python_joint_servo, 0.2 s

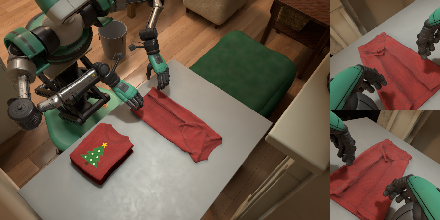R joints 102 44 -84 127 53 -76 84, 500 -17 856, 2 20 -98, 99 9 4, 68, tips 15 6 125, 21 88 126, 4 91 125, -13 92 122, -27 92 108. L joints 95 65 -76 129 63 -62 58, 514 119 859, 1 -21 -98, -97 24 -6, 69, tips 15 -6 124, 21 -89 126, 4 -91 125, -12 -91 122, -28 -96 106. Torso joints 127. Base. Camera 1051 -598 1952, -30 47 -83, 80 60 5
right.servo_j([1.783, 0.763, -1.460, 2.208, 0.919, -1.332, 1.466])
right.gripper.move(0.068)
right.move_thumb(0.015, 0.006, 0.125)
right.move_index(0.021, 0.088, 0.126)
right.move_middle(0.004, 0.091, 0.125)
right.move_ring(-0.013, 0.092, 0.122)
right.move_little(-0.027, 0.092, 0.108)
left.servo_j([1.665, 1.142, -1.325, 2.246, 1.102, -1.083, 1.007])
left.gripper.move(0.069)
left.move_thumb(0.015, -0.006, 0.124)
left.move_index(0.021, -0.089, 0.126)
left.move_middle(0.004, -0.091, 0.125)
left.move_ring(-0.012, -0.091, 0.122)
left.move_little(-0.028, -0.096, 0.106)
torso.move(0.127)
base.move(0.000, 0.000, 0.000)

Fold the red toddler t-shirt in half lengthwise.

right.servo_j([1.772, 0.756, -1.477, 2.208, 0.868, -1.332, 1.484])
right.gripper.move(0.047)
right.move_thumb(0.015, 0.019, 0.125)
right.move_index(0.021, 0.077, 0.126)
right.move_middle(0.004, 0.079, 0.125)
right.move_ring(-0.013, 0.081, 0.122)
right.move_little(-0.027, 0.081, 0.109)
left.servo_j([1.647, 1.143, -1.335, 2.252, 1.059, -1.064, 1.019])
left.gripper.move(0.046)
left.move_thumb(0.015, -0.020, 0.124)
left.move_index(0.021, -0.078, 0.126)
left.move_middle(0.004, -0.079, 0.125)
left.move_ring(-0.012, -0.079, 0.122)
left.move_little(-0.027, -0.084, 0.109)
